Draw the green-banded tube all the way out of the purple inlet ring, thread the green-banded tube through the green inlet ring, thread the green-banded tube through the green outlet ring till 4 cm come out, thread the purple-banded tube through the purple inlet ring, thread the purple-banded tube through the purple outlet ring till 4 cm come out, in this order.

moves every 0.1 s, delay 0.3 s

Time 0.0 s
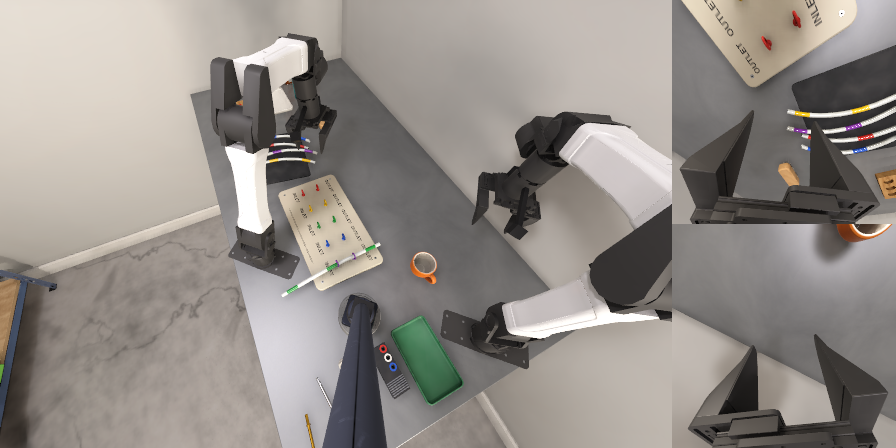C561 R596630316498600499406499535075 L480632387501600498407501536075

hold
R496497497502498502500 L503500494501502501500
R489493493506494505500 L508499485501504501494
R482487488510490508500 L516500470501508502500
R476482483514487511500 L526499453501513503496
R473479480516484512500 L534496441501517502500
R472480480517483513500 L538496434502519502496
R472483480516482513500 L539498430500519501500
R472486480516482513500 L539502428499518501495
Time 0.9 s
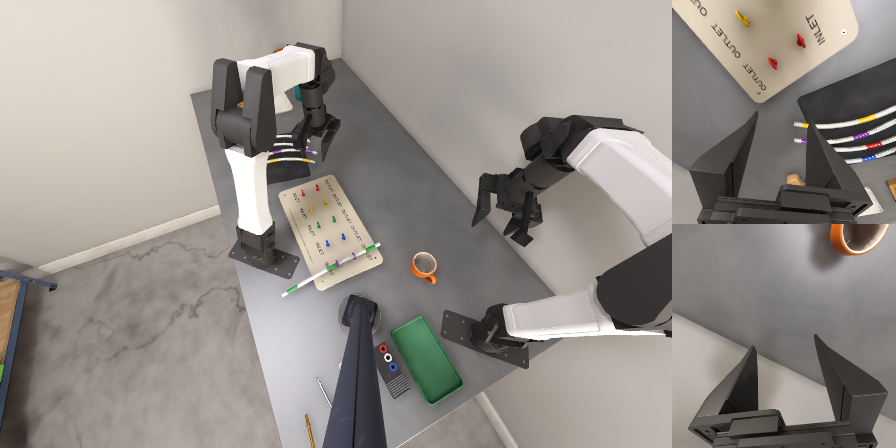C561 R593627313494600506405492529075 L484634379498600496410500543065

R472488481516482512500 L537503426497518502500
R473489480516482512500 L534503425496517503496
R473490480516482512500 L535503425496517504500
R474491480517482511500 L538504426496516504496
R474492481517481511500 L540505426496516504500
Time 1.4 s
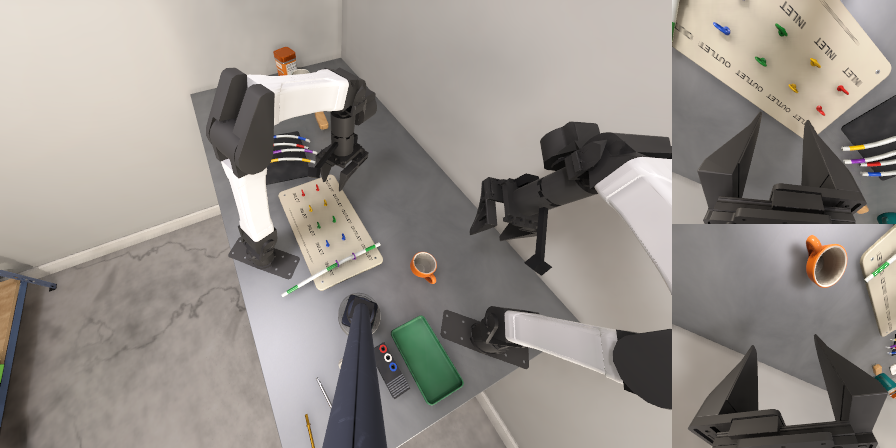C561 R585621306480596522403477510075 L498634353494600493426500567052

R475493481517481510500 L539507426495516505496
R475494481517481510500 L539511429495515505500
R476495481517481510500 L540514434496513503497
R476496481517481509500 L531519444497509502500
R477496481518481509500 L517525457497504502500
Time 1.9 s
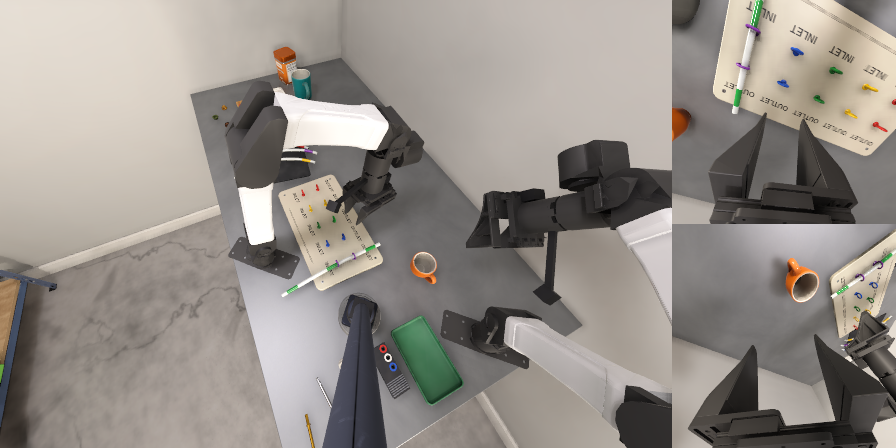C561 R577617298466588534406468489075 L512636327488599493446499584044

R478497482517481508500 L508525472498500502500
R480497484516483508500 L504520484
R483499489512486506500
R487499493
hold
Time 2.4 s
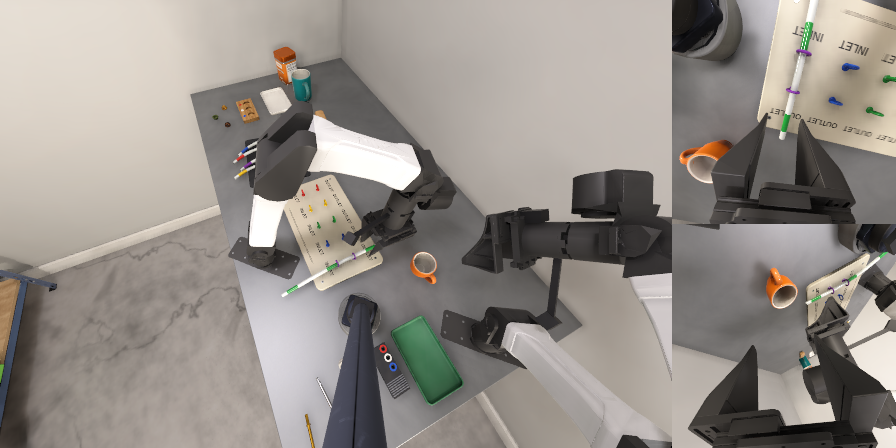C561 R570615290452576544413465464075 L519642309484598492457500590041

hold
R496502501502496502500 L498508496499499503495
L496512501501501504500
R497502501 L493517507504504505496
L491523508505505506500
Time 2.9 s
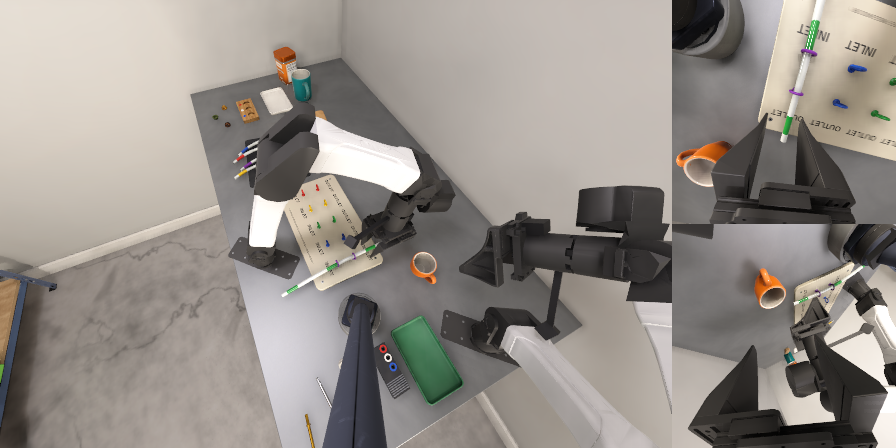C561 R568614288447572545417465457075 L520643309485599492456500590036

L490527508
L492528506504503504500
L494527502
L497522501502501501500
L499516500502501501500
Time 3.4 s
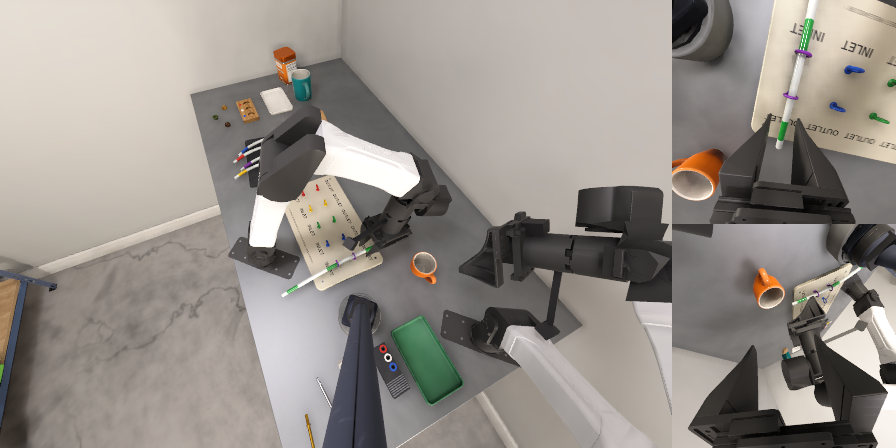C561 R568615288446572544417465456075 L518647311481598496458496590032

hold
hold
L499508500501501502468
hold
hold
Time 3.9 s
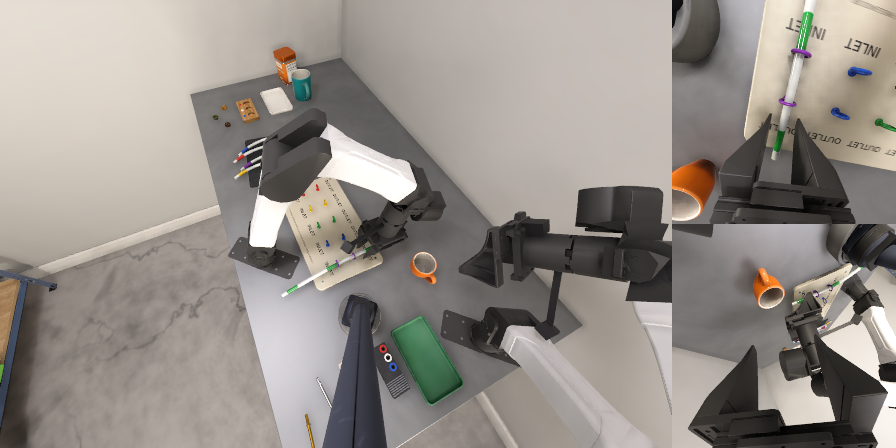C561 R568615288446572544417465456075 L517651311481598497458495590032

hold
L500507501
L506504506502502502500
L515502511502503501500
L525501516502504500500
L535501520502506499500
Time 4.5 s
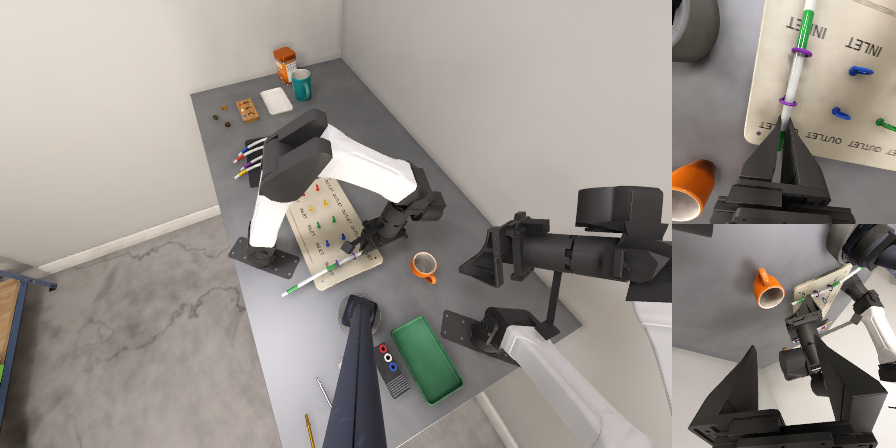C561 R568615288446572544417465456075 L517651311481598497458495590008

L539502522502506498500
L538503523
L532503522502503501500
L525503519
L514503515
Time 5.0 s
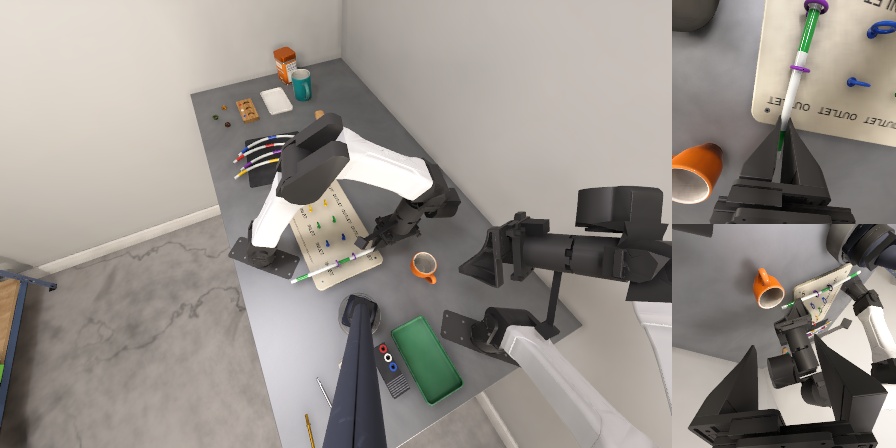C561 R568615288446572544417465456075 L529651315484599498461495592008

hold
hold
hold
hold
hold
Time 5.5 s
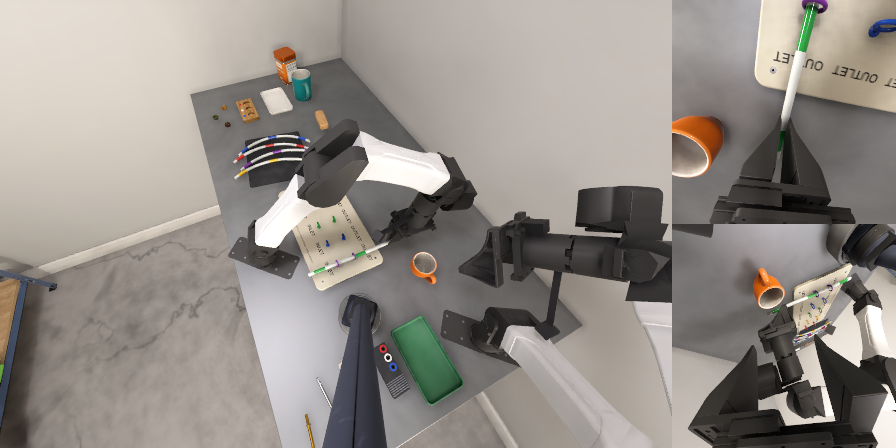C561 R568615288446572544417465456075 L537651319485599499462495592008

hold
hold
hold
L500503506501501502510
hold
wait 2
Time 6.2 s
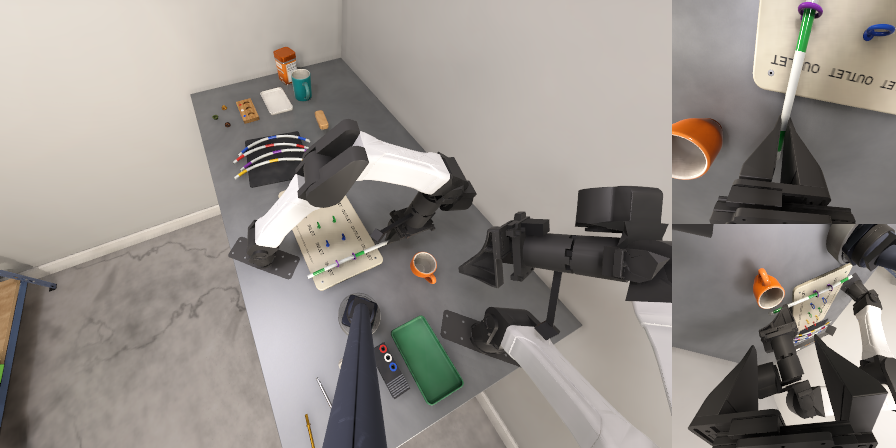C561 R568615288446572544417465456075 L536651319483599499462494592008

L498502504500501502507
L491494497499502503500
L483485489497503502500
L474482483497502501500
L467481479498500499500
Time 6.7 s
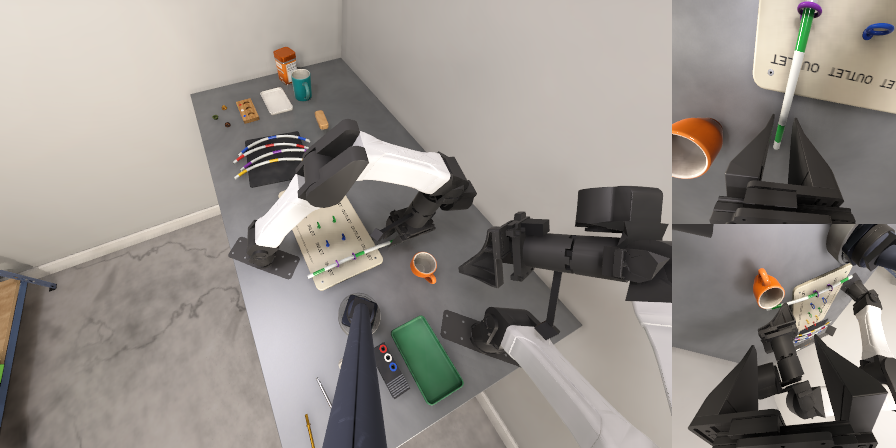C561 R568615288446572544417465456075 L536651319483599499463494593025

L462483476
L465490475
L473502478
L482512483
L493513489
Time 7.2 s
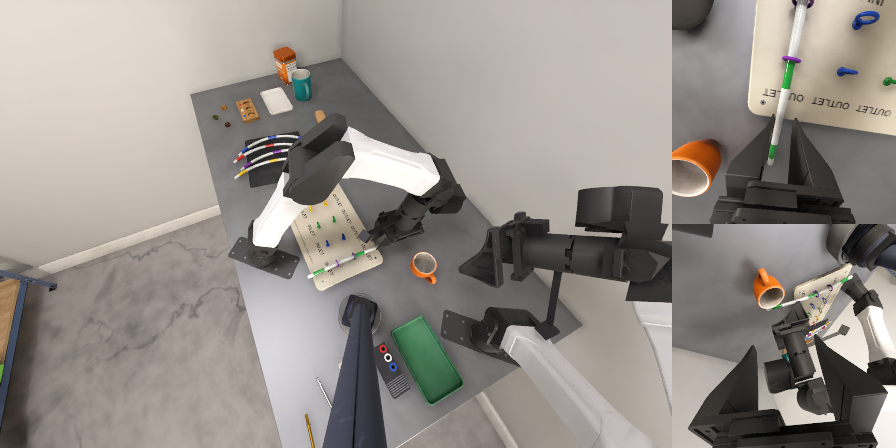C561 R568615288446572544417465456075 L525647315480598498464494593025

L501509492
hold
hold
L504498495499499496475
hold
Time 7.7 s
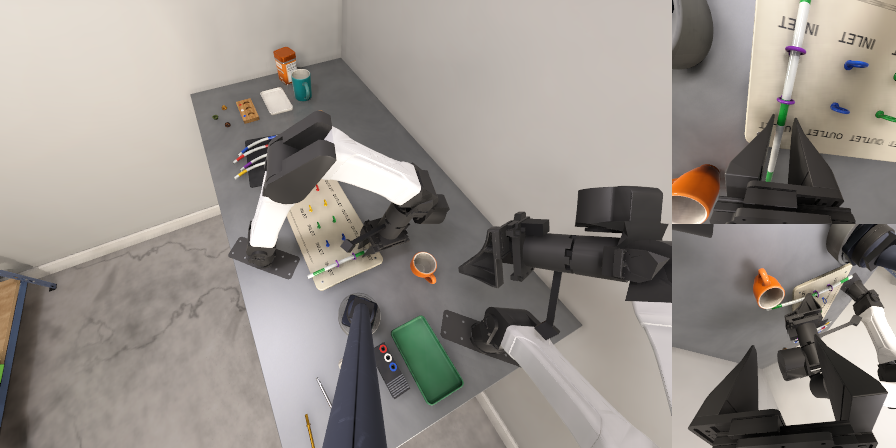C561 R568615288446572544417465456075 L518651311480598498464494593025

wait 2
L503497496
L512499504501500496500
L523501514503500495500
L537502521504499492500
L550502527505499490500
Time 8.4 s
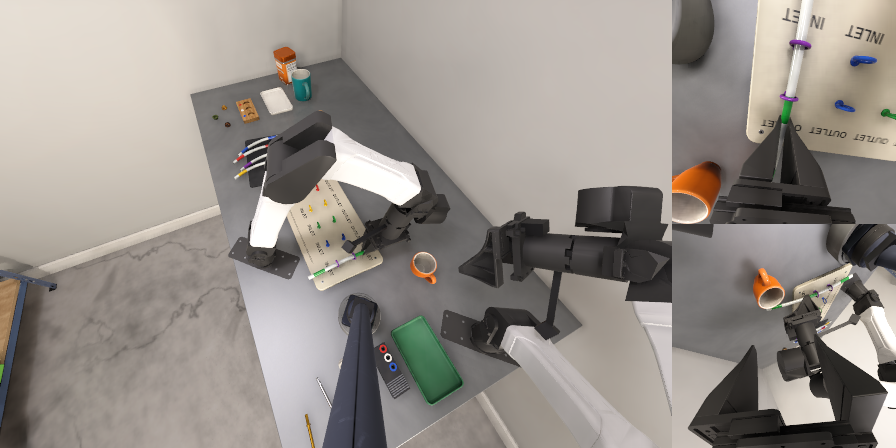C561 R568615288446572544417465456075 L519651311481598498463495593008

L552502533504497493500
L549501536504495497500
L547497538503492498500
L542494539503489499500
L534488539502487498500
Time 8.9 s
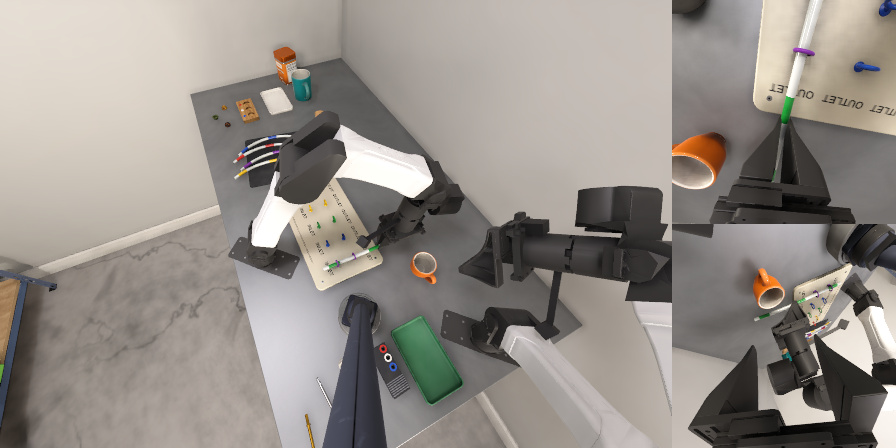C561 R568615288446572544417465456075 L534650318491600500460496591008

L523480538501487497500
L505466535500489495500
L488455531499492494500
L480453524498494494500
L479452518498496493500
